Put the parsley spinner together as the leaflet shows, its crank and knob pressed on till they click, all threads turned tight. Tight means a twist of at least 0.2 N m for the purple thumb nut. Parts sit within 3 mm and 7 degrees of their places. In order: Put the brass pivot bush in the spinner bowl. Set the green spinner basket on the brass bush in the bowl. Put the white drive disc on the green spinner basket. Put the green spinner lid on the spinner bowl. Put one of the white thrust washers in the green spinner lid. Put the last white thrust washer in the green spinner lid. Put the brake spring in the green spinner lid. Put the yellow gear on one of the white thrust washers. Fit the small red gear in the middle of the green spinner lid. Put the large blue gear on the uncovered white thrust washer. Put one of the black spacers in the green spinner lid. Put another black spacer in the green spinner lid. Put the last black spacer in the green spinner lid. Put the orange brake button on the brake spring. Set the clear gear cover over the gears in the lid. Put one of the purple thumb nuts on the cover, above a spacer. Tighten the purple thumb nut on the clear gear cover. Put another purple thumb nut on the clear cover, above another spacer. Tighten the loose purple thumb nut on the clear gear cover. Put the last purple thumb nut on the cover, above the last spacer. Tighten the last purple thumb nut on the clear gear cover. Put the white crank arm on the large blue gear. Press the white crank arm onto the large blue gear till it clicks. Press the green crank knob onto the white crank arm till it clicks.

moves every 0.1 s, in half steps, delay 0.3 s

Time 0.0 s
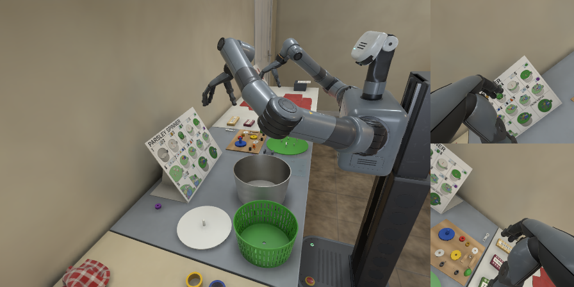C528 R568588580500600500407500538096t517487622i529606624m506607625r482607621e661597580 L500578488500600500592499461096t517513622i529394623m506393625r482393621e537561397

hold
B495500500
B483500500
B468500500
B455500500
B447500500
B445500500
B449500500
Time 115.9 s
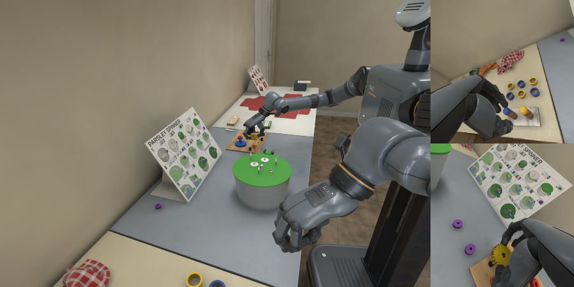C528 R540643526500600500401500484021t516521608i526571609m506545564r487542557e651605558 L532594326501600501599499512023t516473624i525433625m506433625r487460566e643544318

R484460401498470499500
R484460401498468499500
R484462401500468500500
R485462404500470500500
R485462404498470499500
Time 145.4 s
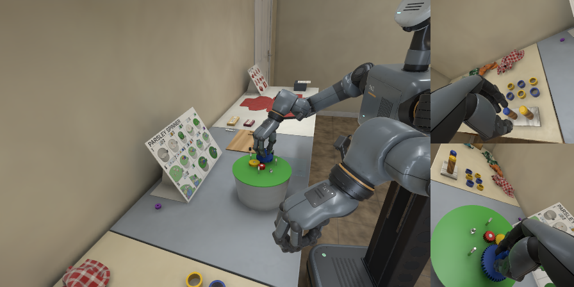C528 R542624454500600500411500454006t517534623i524557625m506557624r486543556e610608536 L532594326501600501599499512023t516473624i525433625m506433625r487460566e643544318

hold
R502504501
R500508500t502514495i499490496m500494497
R500506500t501505499i500497499m500498499
Rt500499500i500501500m500501500
Rt500499500i500502500m500502500
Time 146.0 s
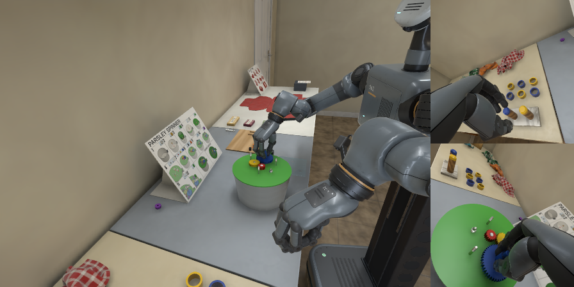C528 R542625454500600500411500454007t517534623i524557625m506557624r486543556e610609536 L532594326501600501599499512023t516473624i525433625m506433625r487460566e643544318

Rt500499500i500502500m500502500
Rt500498500i500502500m500502500
Rt500496500i500504500m500504500
Ri500505500
Rt500499500i500505500
hold
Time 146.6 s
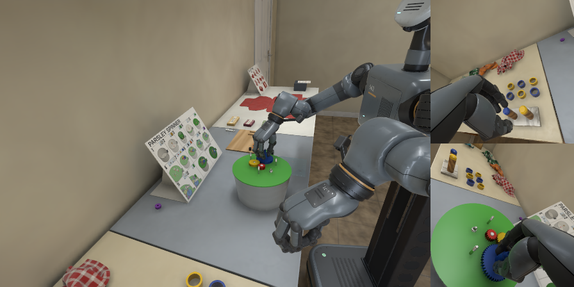C528 R542625454500600500411500454013t516531624i525560625m506560624r486543556e610609536 L532594326501600501599499512023t516473624i525433625m506433625r487460566e643544318

hold
hold
R500480500t500498500i501506500m500503500r500498504
R500458500r500499505
R500446500t501495500m500505500r500499505
R501444503t501498500i500499500m500502500r500499506
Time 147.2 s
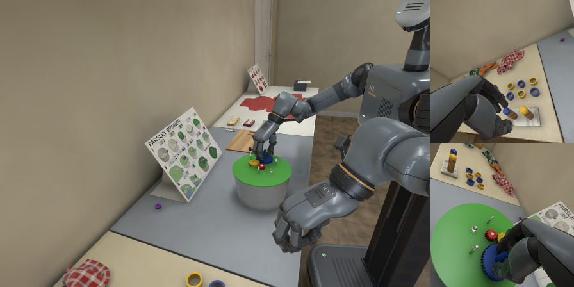C528 R542626454500600500411500454019t516529624i525565625m506563624r486543556e610609536 L532594326501600501599499512023t516473624i525433625m506433625r487460566e643544318

R501458513500506500500r500499505
R498476530500512500500t500501500
R495506557500522500500i500499500r500500502
R496536579500530500500
R496550590500534500500
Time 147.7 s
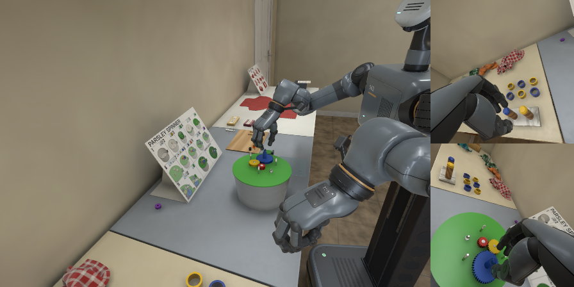C528 R542613455500600500411500455026t517525624i525569625m506568624r487540565e606605535 L532594326501600501599499512023t516473624i525433625m506433625r487460566e643544318

R496552594500536500500
R494550593500536500500
R494550593502536501500
R494552593502538501500
R494552593500538500500
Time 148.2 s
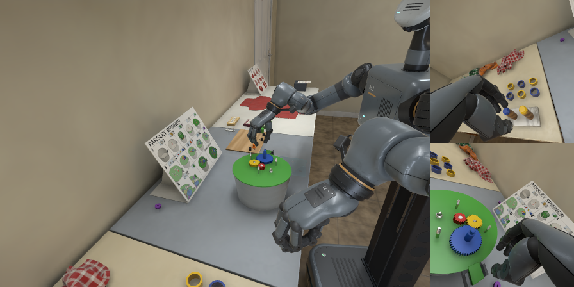C528 R540622476500600499402500481025t517526624i525568625m506568624r487540567e619608544 L532594326501600501599499512023t516473624i525433625m506433625r487460566e643544318

R494552593500536500500e545502517
R496550594502536501500
R494550593502536501500
R494550593500536500500
R495548585500534500500
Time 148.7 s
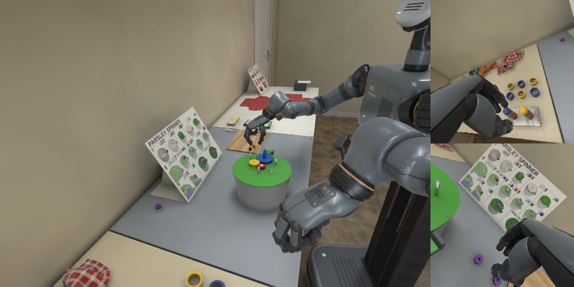C528 R538636501500600499401500516025t517526624i525568625m506568624r487540567e634611550 L532594326501600501599499512023t516473624i525433625m506433625r487460566e643544318

R496542575502530501500
R497532557502524501500
R498522540500516500500
R499512522500508500500
hold
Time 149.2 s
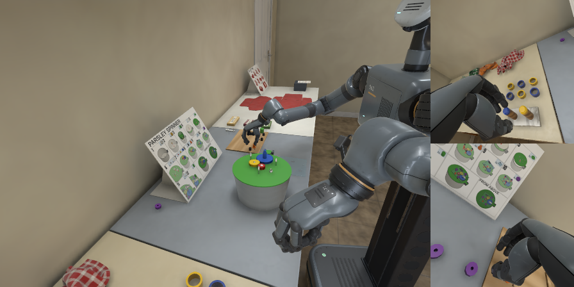C528 R537649525500600499411500546025t517526624i525568625m506568624r487540567e641613551 L532594326501600501599499512023t516473624i525433625m506433625r487460566e643543318

hold
hold
R500516500
R500532500501500498500e501502498
R500532500e499502497
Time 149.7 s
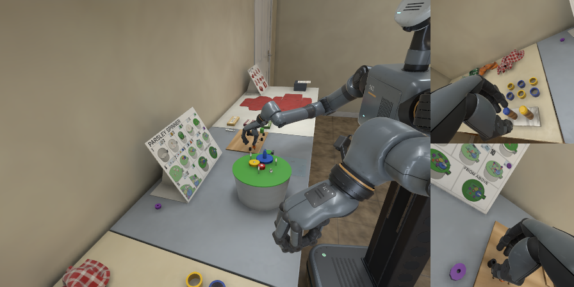C528 R536652531499600499415500553025t517526624i525568625m506568624r487540567e642613551 L532594326501600501599499512023t516473624i525433625m506433625r487460566e643543318

R497520501e501504498
R500518500
R500516500
R500510500
hold
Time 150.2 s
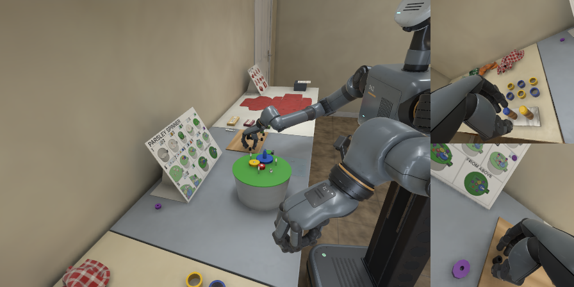C528 R536658531500600500415501553025t517526624i525568625m506568624r487540567e642614550 L532594326501600501599499512023t516473624i525433625m506433625r487460566e643544318

hold
Rt500503500i500496500m500498500
Rt500505500i499494500m500496500
Rt500505500i499494500m500496500
Rt500505500i499494500m500496500
Rt500504500i499494500m500496500
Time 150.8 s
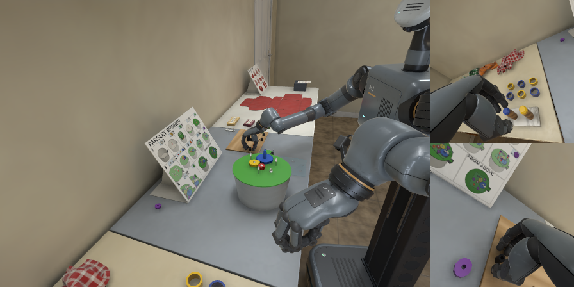C528 R536660531500600499415501553024t517527624i525567625m506567624r487540567e643615550 L532594326501600501599499512023t516473624i525433625m506433625r487460566e643544318

Rt500504500i499494499m500496500
Rt500505500i499493499m500495500
Rt499500500i500497500m500495500
Rt500503499m500499500
Rt501509497i500497498m500498498r500500498
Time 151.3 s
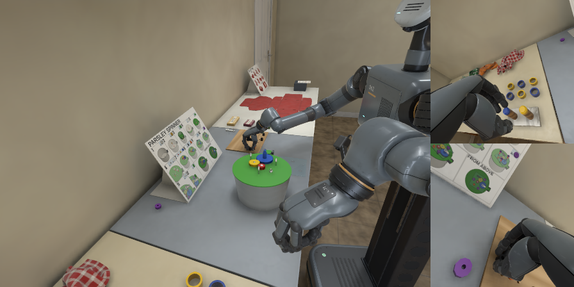C528 R536660531500600499415501553010t517533624i524558625m506561624r487540567e643615550 L532594326501600501599499512023t516473624i525433625m506433625r487460566e643544318

Rt502512496i500496498r500500497
Rm500497498
Ri500495498m500495498r500500497
Rt501509498i499494498r500500497
Rr500500497
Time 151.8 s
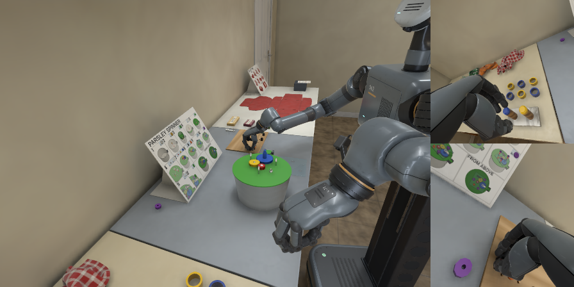C528 R536660531500600499415501553006t517535623i524556625m506559624r487540565e643615550 L532594326501600501599499512023t516473624i525433625m506433625r487460566e643544318

hold
Rt501510497r500500497
R500498500
R500480496
R496462489r500501498
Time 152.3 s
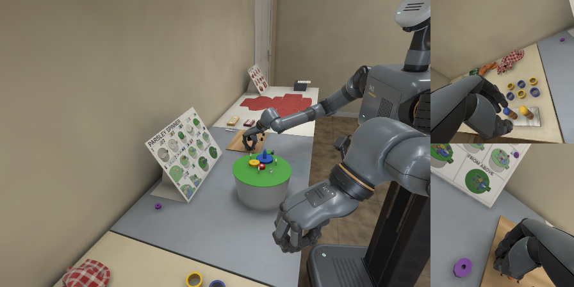C528 R536660531500600499415501553005t517535624i524556625m506559624r487540561e643615550 L532594326501600501599499512023t516473624i525433625m506433625r487460566e643544318

R485456465500498500500
R474456439500496500500
R469458421500494500500r500501499
R468458414500494500500
R469458412500494500500r500501500e435498469
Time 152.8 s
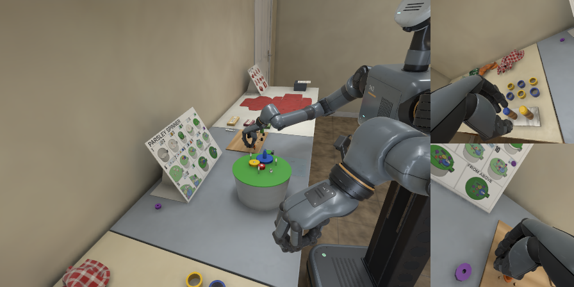C528 R535653527500600499415500552005t517536624i524556625m506559624r487541557e640614549 L532594326501600501599499512023t516473624i525433625m506433625r487460566e643544318

R473456412500492500500t501512496i499493497m500494498r500501500
R479454412500492500500t502513496
R482452411500492500500
R485450410500494500500
R487450409498494499500
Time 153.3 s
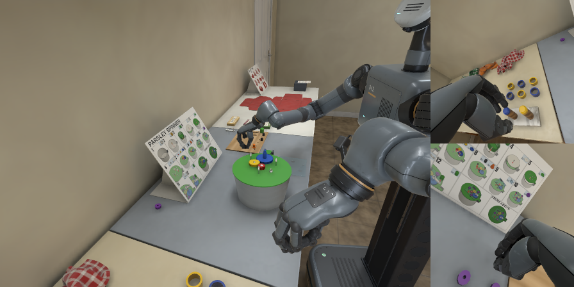C528 R527642504500600500412500547005t517536624i524556625m506559624r486543557e623615541 L532594326501600501599499512023t516473624i525433625m506433625r487460566e643544318

R493450412498492499500
R496448413500492500500e448478453
R501448413500494500500e449476452
R504452410500494500500e454478445
R510460406500492500500e462482442
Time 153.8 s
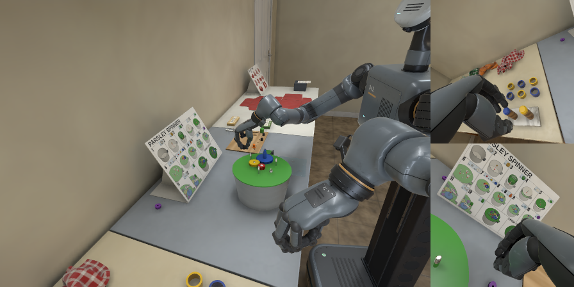C528 R523628480500600500409500541005t517536624i524556624m506559625r486543556e608613528 L532594326501600501599499512023t516473624i525433625m506433625r487460566e643544318

R517468402500492500500e467484440
R520482404500494500500e474488440
R523490403498492499500e478488440
R523494412498492499500e477476457
R520496424499494502500e474464474
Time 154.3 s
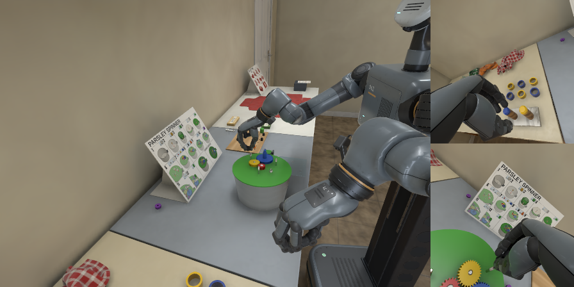C528 R524617457500600500407500536005t517536624i524555624m506559625r486543556e596607513 L532594326501600501599499512023t516473624i525433625m506433625r487460566e643544318

R514506447499496502500e479468489
R507516468e487478501
R503514488e492488503
hold
hold
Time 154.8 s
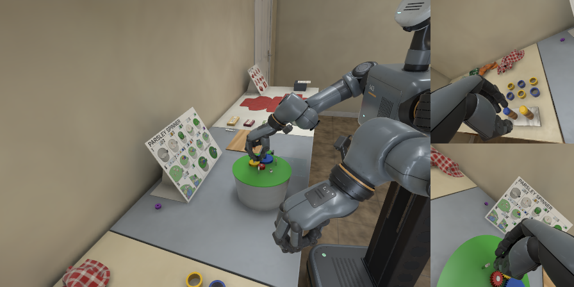C528 R530616433500600500405500530005t517536624i524555624m506559625r486543556e590601502 L532594326501600501599499512023t516473624i525433625m506433625r487460566e643543318

hold
R503506499
R503514499
R502514501
R501512503
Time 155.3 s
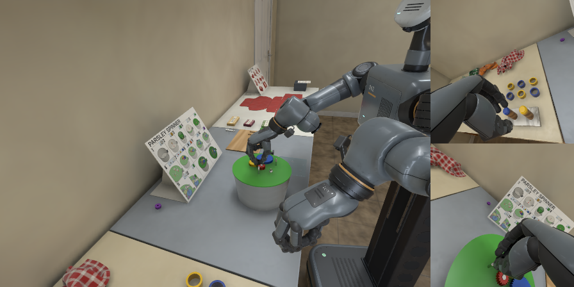C528 R531617431500600500405500530005t517536624i524555624m506559625r486543556e589599503 L532594326501600501599499512023t516473624i525433625m506433625r487460566e643544318

R502510501m500493497
R500508500
R500504500
hold
hold
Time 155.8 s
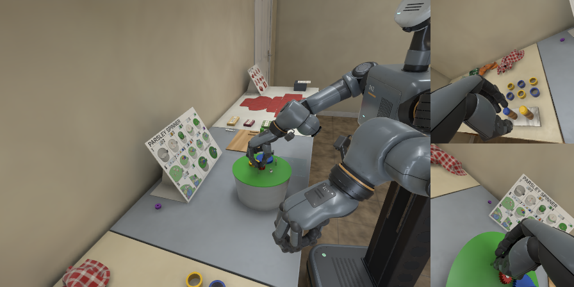C528 R531621431500600499405500530005t517536624i524555624m506559624r486543556e590601504 L532594326501600501599499512023t516473624i525433625m506433625r487460566e643544318

R500512500
R500522500
R500526500
R499526502
R500520500
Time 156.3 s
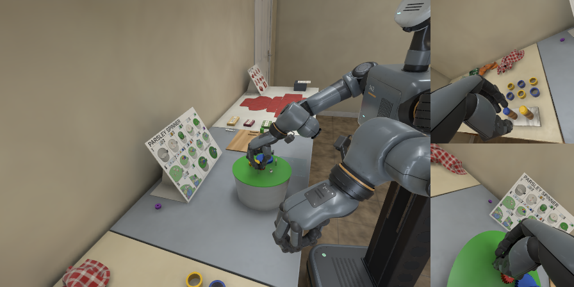C528 R531623431500600499405500530005t517536624i524555624m506559624r486543556e590601504 L532594326501600501599499512023t516473624i525433625m506433625r487460566e643544318

R500512500t501509497i500495499m500495498
R502506501t500503499i500498499m500498499
Rt500499500i500501500m500501500
R500500500t500499500
Rt500499500i500502500m500502500
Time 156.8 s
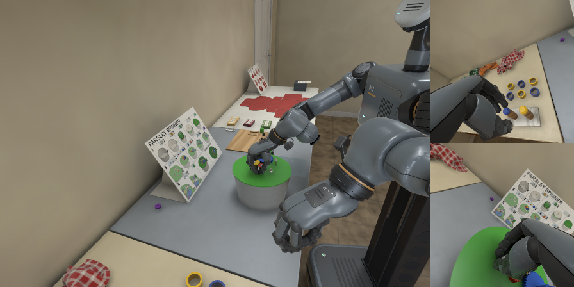C528 R531628431500600499405500530005t517536624i524556625m506559624r486543556e591603504 L532594326501600501599499512023t516473624i525433625m506433625r487460566e643544318

Rt500498500i500502500m500502500
Rt500496500i500504500m500505500
Rm500504500
Ri500504500m500501500r500498504
Rr500497506
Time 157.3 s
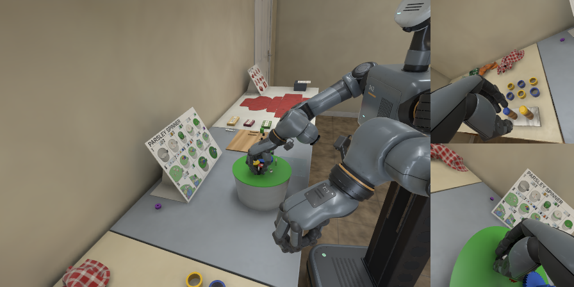C528 R531628431500600499405500530011t517533624i525558625m506562625r486543556e592604504 L532594326501600501599499512023t516473624i525433625m506433625r487460566e643544318

Ri500502500r500498507
Rr500500506
Rr500500504
hold
hold
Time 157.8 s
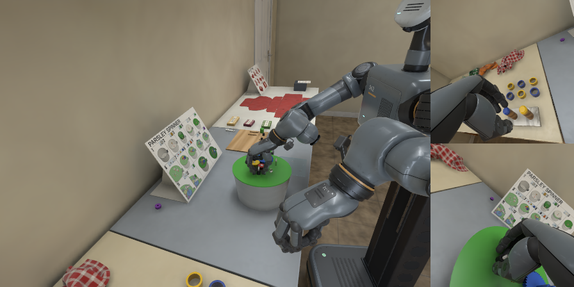C528 R531628431500600499405500530017t517530624i525563625m506564625r487540563e592604504 L532594326501600501599499512023t516473624i525433625m506433625r487460566e643544318

R500478500t500497500i500503500m500503500r500500501
R501456503t500498500m500502500
R502444510500496500500t500495500i500505500m500505500
R505446524501490498500t500498500i500502500m500502500e492480523
R511456551501480498500e504488556
R516470577500472500500e520500583
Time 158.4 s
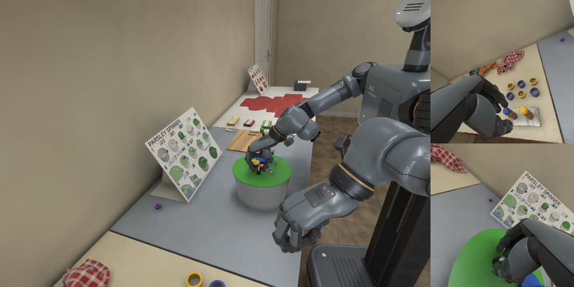C528 R531624431500600499405500530021t517528624i525565625m506566625r487540567e591602504 L532594326501600501599499512023t516473624i525433625m506433625r487460566e643544318

R519484591500468500500
R519490596500466500500 L500498504
R520502594500464500500
R519514591501462498500 L501500498
R518524593501464498500
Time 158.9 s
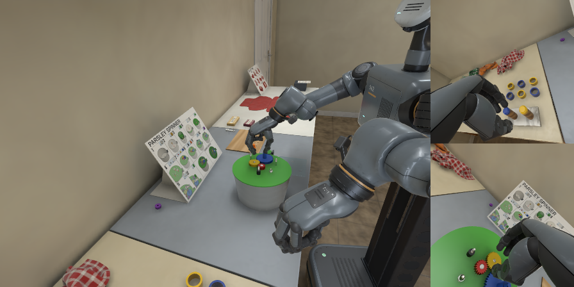C528 R534614444500600500401500513025t517526624i525567625m506568625r487540567e594601521 L532594326501600501599499512023t516473624i525433625m506433625r487460566e643544318

R520532594500464500500e589494587
R520536594500464500500
R520538594500464500500
R518538593500464500500
R518536593501464498500
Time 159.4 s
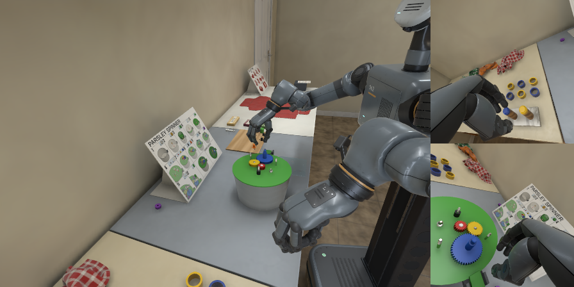C528 R540618472500600500403500475025t517526624i525567625m506568625r487540567e615602546 L532594326501600501599499512023t516473624i525433625m506433625r487460566e643544318

R519536596501464498500
R520536594500464500500
R520538594500464500500
R519538596501464498500
R518536593501464498500
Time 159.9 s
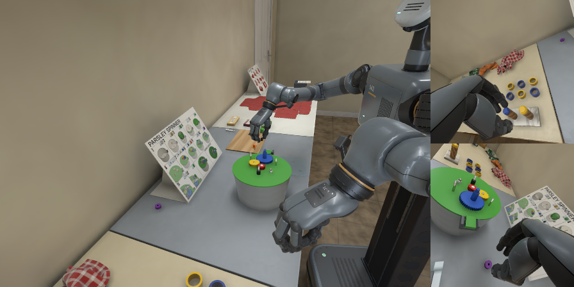C528 R545627495500600500415500447025t517526624i525567625m506568625r487540567e638595561 L532594326501600501599499512023t516473624i525433625m506433625r487460566e643544318

R520536594501464498500
R521536592500464500500
R521536592500462500500
R518536593501462498500
R518536593501464498500
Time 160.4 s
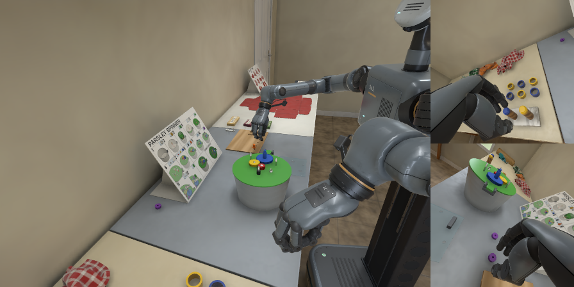C528 R550638524500600500440500420025t517526624i525567625m506568625r487540567e649589565 L532594326501600501599499512023t516473624i525433625m506433625r487460566e643544318

R518534584501468498500
R516530573501470498500
R512522558502476501500
R508516541502484501500
R506508522501492498500
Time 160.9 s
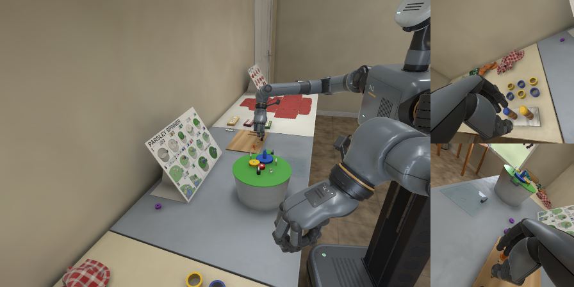C528 R555648549500600500469500405025t517526624i525567625m506568625r487540567e647591565 L532594326501600501599499512023t516473624i525433625m506433625r487460566e643544318

R501502507
hold
hold
R500516500502500501500
R500532500
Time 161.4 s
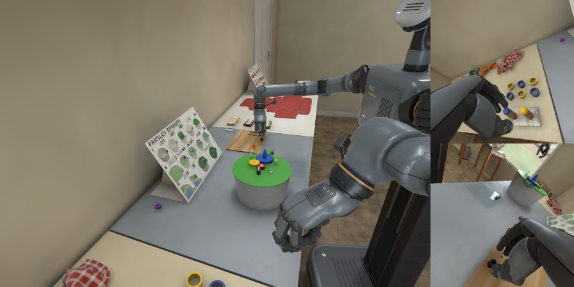C528 R557652559500600500482500402025t517526624i525567625m506568625r487540567e642592564 L532594326501600501599499512023t516473624i525433625m506433625r487460566e643544318

R500534500
R500524500
R500520500
R502516501
R500510500
